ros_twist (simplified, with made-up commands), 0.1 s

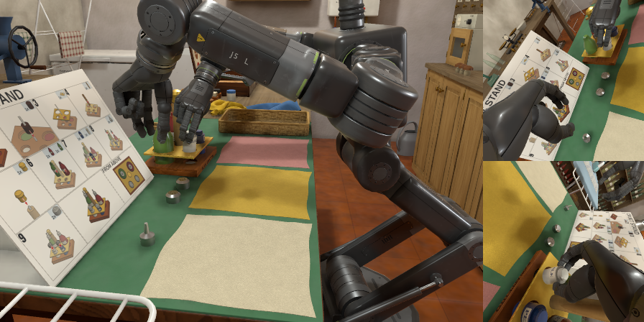R 473 118 93, 33 -6 -94, 21 98 1, 28, tips 16 24 124, 24 68 125, 6 67 125, -10 43 56, -22 42 51. L 500 420 193, 0 0 -100, -64 77 0, 36, tips 15 -21 124, 23 -72 126, 6 -72 125, -10 -40 66, -21 -39 60. Base. Camera 365 1066 385, -2 -93 -36, -100 3 0

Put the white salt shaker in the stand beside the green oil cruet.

right_twist: {linear: {x: 0.007, y: -0.001, z: -0.002}, angular: {x: -0.04, y: -0.10, z: 0.00}}
right_gripper: {position: 0.013}
right_thumb: {thumb_x: 0.000, thumb_y: 0.000, thumb_z: 0.000}
right_index: {index_x: 0.000, index_y: 0.010, index_z: 0.003}
right_middle: {middle_x: 0.000, middle_y: 0.000, middle_z: 0.000}
right_ring: {ring_x: 0.000, ring_y: 0.000, ring_z: 0.000}
right_little: {little_x: 0.000, little_y: 0.000, little_z: 0.000}
left_twist: {linear: {x: 0.000, y: 0.000, z: 0.000}, angular: {x: 0.00, y: 0.00, z: 0.00}}
left_gripper: {position: 0.035}
left_thumb: {thumb_x: 0.000, thumb_y: 0.000, thumb_z: 0.000}
left_index: {index_x: 0.000, index_y: 0.000, index_z: 0.000}
left_middle: {middle_x: 0.000, middle_y: 0.000, middle_z: 0.000}
left_ring: {ring_x: 0.000, ring_y: 0.000, ring_z: 0.000}
left_little: {little_x: 0.000, little_y: 0.000, little_z: 0.000}
cmd_vel: {linear: {x: 0.000, y: 0.000}, angular: {z: 0.00}}
